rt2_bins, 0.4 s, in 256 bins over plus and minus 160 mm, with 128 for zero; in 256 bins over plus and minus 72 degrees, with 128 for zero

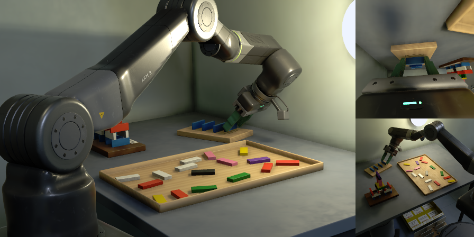R 768 297 841, -12 69 -71, -99 -17 0, 51. Camera -334 -836 1194, 61 76 -20, 77 -63 -5

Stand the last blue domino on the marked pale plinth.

0 128 128 124 128 128 128 150
